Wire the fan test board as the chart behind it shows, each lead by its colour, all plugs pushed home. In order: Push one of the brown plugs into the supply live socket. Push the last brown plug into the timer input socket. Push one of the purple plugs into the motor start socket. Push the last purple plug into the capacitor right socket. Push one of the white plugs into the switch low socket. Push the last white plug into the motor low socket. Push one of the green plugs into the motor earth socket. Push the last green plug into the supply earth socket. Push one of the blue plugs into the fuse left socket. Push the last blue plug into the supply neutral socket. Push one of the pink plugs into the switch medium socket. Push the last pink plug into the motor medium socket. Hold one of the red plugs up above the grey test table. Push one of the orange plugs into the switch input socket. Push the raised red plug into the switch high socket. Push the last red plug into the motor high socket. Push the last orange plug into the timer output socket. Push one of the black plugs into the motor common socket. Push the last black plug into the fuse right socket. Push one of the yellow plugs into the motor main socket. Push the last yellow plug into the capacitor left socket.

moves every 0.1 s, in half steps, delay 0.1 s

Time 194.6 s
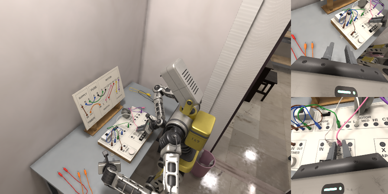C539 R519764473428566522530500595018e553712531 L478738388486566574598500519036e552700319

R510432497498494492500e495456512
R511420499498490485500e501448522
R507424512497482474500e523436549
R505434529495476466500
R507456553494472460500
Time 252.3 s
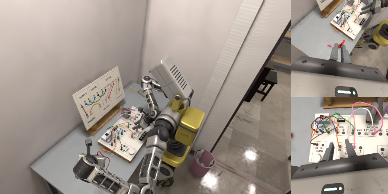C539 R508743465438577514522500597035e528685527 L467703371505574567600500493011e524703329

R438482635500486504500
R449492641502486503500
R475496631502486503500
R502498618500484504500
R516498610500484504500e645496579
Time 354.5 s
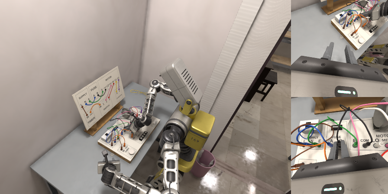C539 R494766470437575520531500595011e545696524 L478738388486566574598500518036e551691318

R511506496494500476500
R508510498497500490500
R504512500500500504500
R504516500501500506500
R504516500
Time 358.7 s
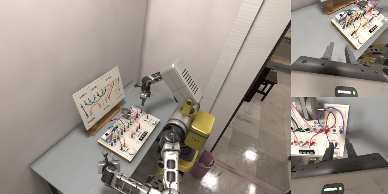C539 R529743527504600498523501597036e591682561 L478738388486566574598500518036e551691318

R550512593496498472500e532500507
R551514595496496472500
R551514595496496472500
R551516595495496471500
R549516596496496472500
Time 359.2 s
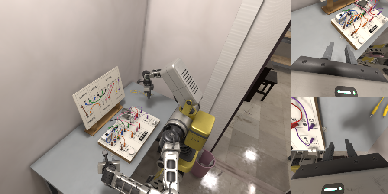C539 R542747552529595494520501598036e597684563 L478738388486566574598500518036e551691318

R549516596496496472500
R551516595496496472500e485504497
R548514594498496471500
R546512594498496471500
R543512586497496474500
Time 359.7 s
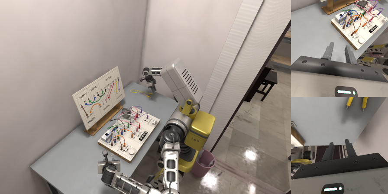C539 R556750578553585490517501599036e592687562 L478738388486566574598500518036e551691318

R537512574497496479500
R526508554501498486500
R517506534501498490500
R506502515
R500502504
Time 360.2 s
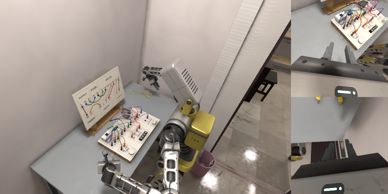C539 R564752592565575489516501599036e586691560 L478738388486566574598500518036e551691318

hold
hold
hold
hold
B504500500
B516500500
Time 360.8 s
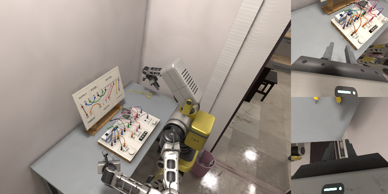C539 R563752593565576490515500599036e585691560 L478738388486566574598500518036e550691318

B531500500
B539500500
B536500500
B522500500
hold
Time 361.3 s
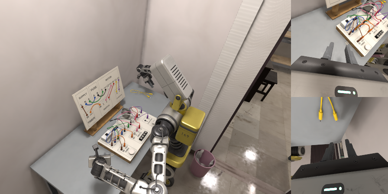C539 R548753601565575490515500599036e571691568 L463738396486566574598500518036e536691326

hold
hold
hold
hold
hold
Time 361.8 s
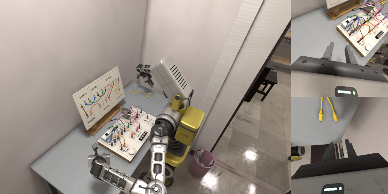C539 R549753600565576490515500599036e571691568 L464738396486566574598500518036e537691326

R500502500500500500485
R500514500
R498530501
R498550501501500502500
R498564501
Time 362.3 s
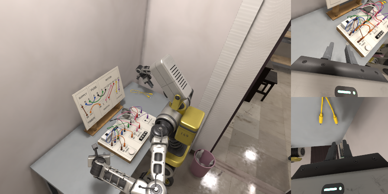C539 R549759600564576490515500599021e570695567 L464738396486566574598500518036e536691326

R498570501501498502500
R498568501
R500562500
R500554500501500502500
R498540501
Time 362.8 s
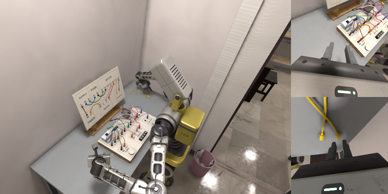C539 R549777600564577490515500599021e564705563 L464738396486566574598500518036e536691326

R498524501
R500512500
hold
hold
R500500500500500500480
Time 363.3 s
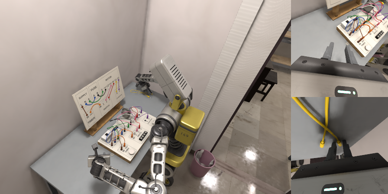C539 R549779600563577491515500599020e563708561 L464738396486566574598500518036e536691326

hold
hold
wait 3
R501492502
R500480500
R500462500
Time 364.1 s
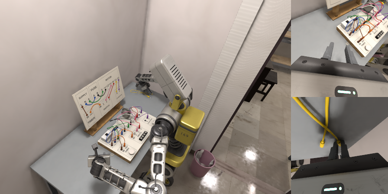C539 R549778601564577491515500599010e564706562 L464738396486566574598500518036e536691326

R500448500
R500440500e517454518
R500442500e517458514
R500454500
R500472500
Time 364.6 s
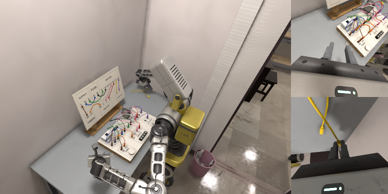C539 R548764601563577491514500599010e569697566 L464738396486566574598500518036e536691326

R500486500
hold
hold
hold
B495500500
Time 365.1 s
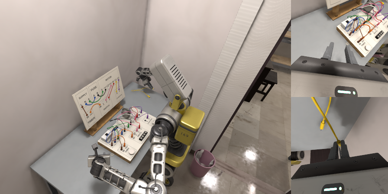C539 R549761601563577491515500599010e570696567 L464738396486566574598500518036e536691326

B483500500
B469500500
B461500500
B464500500
B478500500
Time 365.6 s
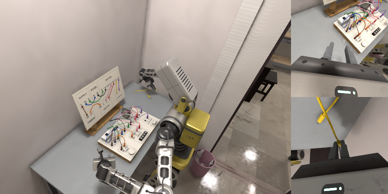C539 R560761594563577491515500599010e582696559 L475738389486566574598500518036e549691319

hold
hold
hold
hold
hold
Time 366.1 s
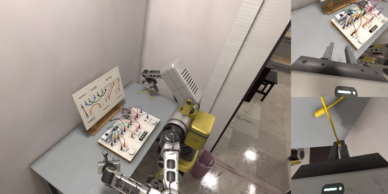C539 R563761593563577491515500599010e584696559 L478738388486566574598500518036e551691318

hold
hold
hold
R501496490501500502500
R502490478501502506500
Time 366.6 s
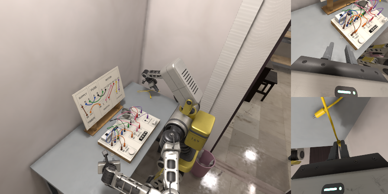C539 R563761591563577491514499599010e585695559 L478738388486566574598500518036e551691318

R504480459501502511500
R507470439502504515500
R511462421503504521500
R512456411502506524500
R511454405502506524500
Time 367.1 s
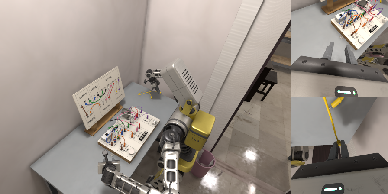C539 R565753575550586492517499599010e606688564 L478738388486566574598500518036e551691318

R510454403502506524500
R505456403504506523500
R499460404504506523500e545486495
R486466405503506526500e528486496
R471474404503506526500
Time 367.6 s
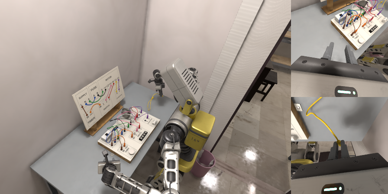C539 R565742550529596494522499598010e620685563 L478738388486566574598500518036e551691318

R458482404505506525500
R447488406505504525500
R441490407505504525500
R438490406505504525500e431482500
R436490405505506525500e419478495
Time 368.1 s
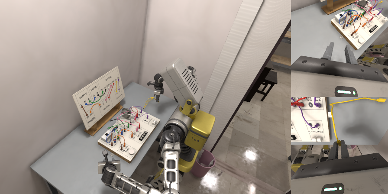C539 R552738525506600499526499596010e609682564 L478738388486566574598500518036e551691318

R438490406505506525500e414476489
R438490406505504525500
R438490406507504526500
R438490406507504526500
R438488406506504524500
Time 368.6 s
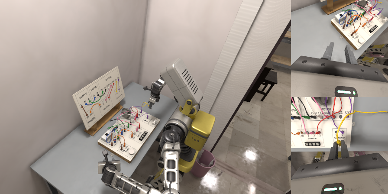C539 R536736500484599506531499595010e583676557 L478738388486566574598500518036e551691318

R439488408506504524500
R442490413507506526500
R448494435507506526500e427480440
R455500465507504526500
R469510510509504525500
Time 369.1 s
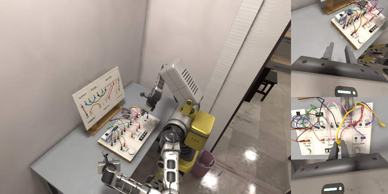C539 R520734481461591515535500594010e561672542 L478738388486566574598500518036e551691318

R482520549508504523500
R493528582508504523500
R498532599509504525500
R503532604511506524500e582528560
R504534601510506522500e584530552
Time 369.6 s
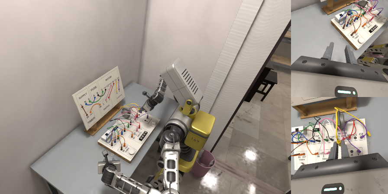C539 R519742504444579524540500592010e575678554 L478738388486566574598500518036e551691318

R506542584508504518500e572536538
R508552564506502515500e556540526
R506560540506502510500e528544514
R503562521e505542504
R499558507e495536498
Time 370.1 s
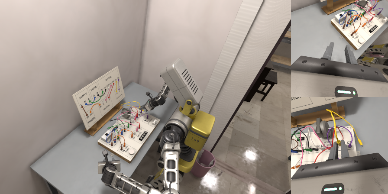C539 R520755517437572529542500591010e586688560 L478738388486566574598500518036e551691318

R499548503e494530497
R500532500e494520497
R500518500e497510499
R500508500e497502499
R500502500
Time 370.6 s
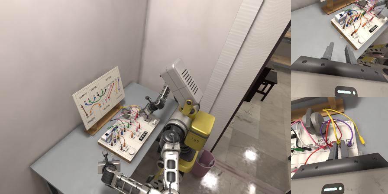C539 R520763517437572529541500591010e585693559 L478738388486566574598500518036e551691318

hold
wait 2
R500502500501500502500
R499504498501500506500
R499506498501500506500
R499506498502500503500
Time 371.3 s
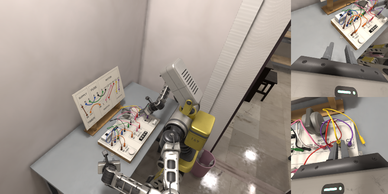C539 R520764517435570529542501591010e585694559 L478738388486566574598500518036e551691318

R498508501
R500508500501500502500
R500508500
R502508499
R502506499497500495500
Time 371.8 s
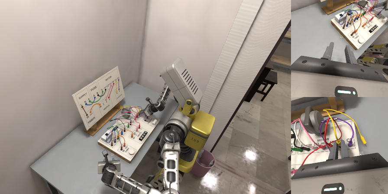C539 R520766517434569530541500591010e584696559 L478738388486566574598500518036e551691318

R503506498495500487500
R507504496493500483500
R510506494493500483500
R513506495491500480500
R511508496489500476500
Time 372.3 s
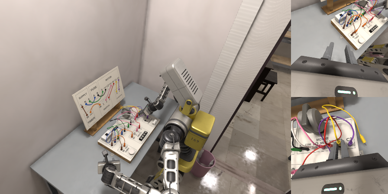C539 R520766517441576527542500591010e584693559 L478738388486566574598500518036e551691318

R507510496493500488500
R505512497500500504500e496506497
R505516497e495512496
R505516497
R503520498
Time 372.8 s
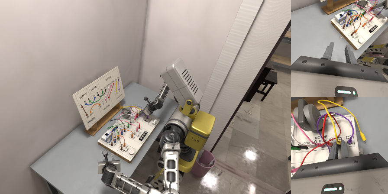C539 R521767516443578526542500591010e584693559 L478738388486566574598500518036e551691318

R503522498
R502522499
R500518500
hold
R498518501
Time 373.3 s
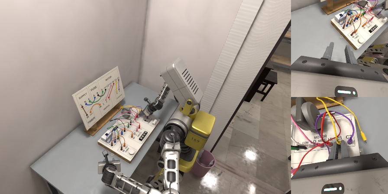C539 R521769517443577526542500591010e584694559 L478738388486566574598500518036e551691318

hold
R502518499
hold
hold
R502508499
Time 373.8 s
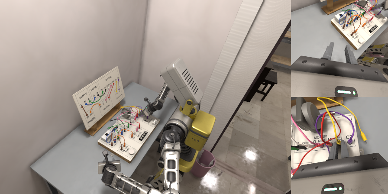C539 R521769517442577527542500591010e584694559 L478738388486566574598500518036e551691318

R502500499498500497510
R502498499498500497508
hold
hold
R500498500
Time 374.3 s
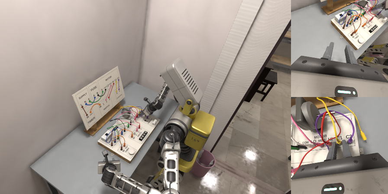C539 R521768516444579526542500591018e584694559 L478738388486566574598500518036e551691318

R500492500
R503482498
R505466497
R509452495498498497518e510466506
R510438497496496489500e513444502
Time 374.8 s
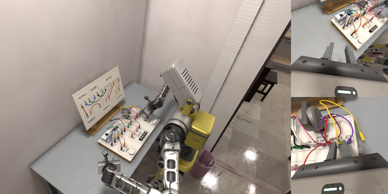C539 R522762516444579525542500591027e586689560 L478738388486566574598500518036e551691318

R510430497493494479500
R511434499488492466500
R510440506482488455500
R509454520479486445500
R508468535480484440500
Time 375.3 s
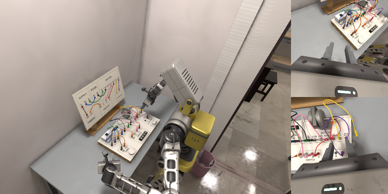C539 R525745518472595511533499594036e591674560 L478738388486566574598500518036e551691318

R508484551481484437500
R510494563481484437500
R509504566483484441500
R507512562488484445500
R505528550492488457500
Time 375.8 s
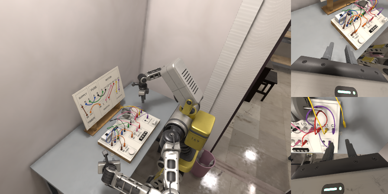C539 R527744533526596495519500598036e580675556 L478738388486566574598500518036e551691318

R503548535494492469500
R505570520497496483500e464532486
R502582508e477538492
R499580503e483536494
R498572501e485538494
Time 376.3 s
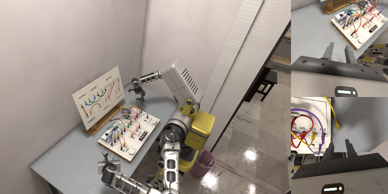C539 R528762538540591493515501599036e571684553 L478738388486566574598500518036e551691318

R500552500e488528495
R500532500
R501516502
hold
hold
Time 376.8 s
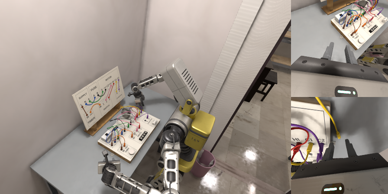C539 R528770538540591493515501599036e570689552 L478738388486566574598500518036e551691318

hold
R500500500493498499481
R499502503486498499500
R499506503478500501500
R500508504473500501500
R501514502478498501500
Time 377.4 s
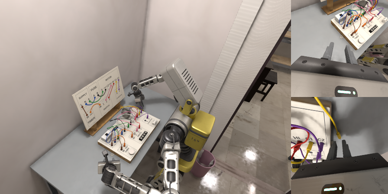C539 R528771539540590480515515598017e572692553 L478738388486566574598500518036e551691318

R500520500486498499500
R498526497493500499500
R498528497
R499526498
R500518500
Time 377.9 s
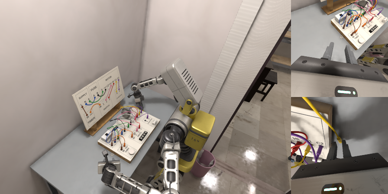C539 R527776538540588474514522597017e570697552 L478738388486566574598500518036e551691318

R500510500
hold
hold
R500500500500500500483
hold
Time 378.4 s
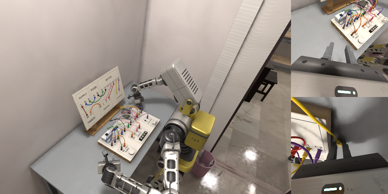C539 R527778538540588474514522597015e570698551 L478738388486566574598500518036e551691318

hold
hold
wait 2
R500490500
R500478500
R500460500
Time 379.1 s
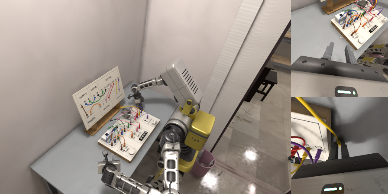C539 R527777538540588474514522597011e571697552 L478738388486566574598500518036e551691318

R500448500e507468508
R500442500e507464508
R500444500e506468506
R500456500
R500470500
